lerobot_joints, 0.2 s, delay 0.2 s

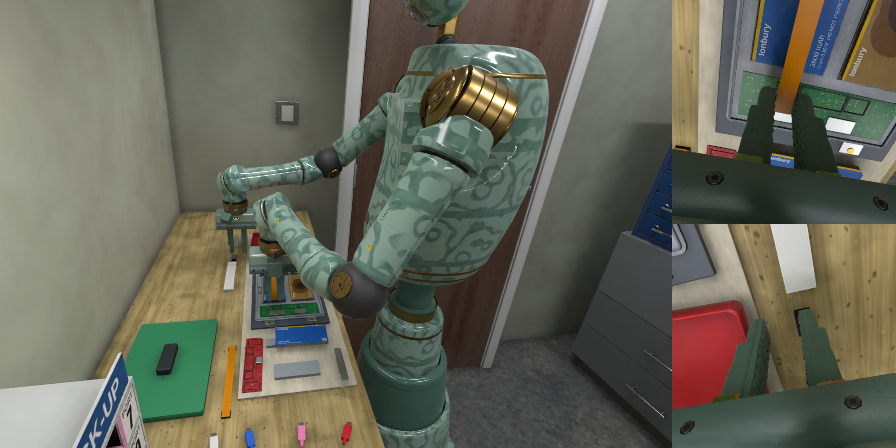R joints 44 10 -47 61 69 -107 -36, 507 -136 46, 0 0 -100, 97 23 0, 24. L joints 27 19 -54 101 74 -124 22, 353 92 54, 0 0 -100, -97 -23 0, 15. Torso joints 475. Base. Camera 215 784 549, 1 -92 -40, -100 -3 6
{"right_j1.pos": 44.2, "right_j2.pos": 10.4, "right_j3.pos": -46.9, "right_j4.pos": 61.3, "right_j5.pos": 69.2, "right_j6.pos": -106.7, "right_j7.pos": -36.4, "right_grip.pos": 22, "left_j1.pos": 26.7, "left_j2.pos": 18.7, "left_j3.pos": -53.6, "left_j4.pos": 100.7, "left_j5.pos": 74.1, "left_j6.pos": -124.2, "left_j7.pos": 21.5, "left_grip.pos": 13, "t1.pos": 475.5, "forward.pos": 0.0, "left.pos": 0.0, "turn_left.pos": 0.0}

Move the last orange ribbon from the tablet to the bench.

{"right_j1.pos": 37.3, "right_j2.pos": 10.4, "right_j3.pos": -49.3, "right_j4.pos": 77.6, "right_j5.pos": 71.5, "right_j6.pos": -116.8, "right_j7.pos": -20.3, "right_grip.pos": 22, "left_j1.pos": 37.1, "left_j2.pos": 14.0, "left_j3.pos": -49.9, "left_j4.pos": 79.2, "left_j5.pos": 72.5, "left_j6.pos": -114.9, "left_j7.pos": 4.4, "left_grip.pos": 7, "t1.pos": 475.4, "forward.pos": 0.1, "left.pos": -0.1, "turn_left.pos": 0.0}
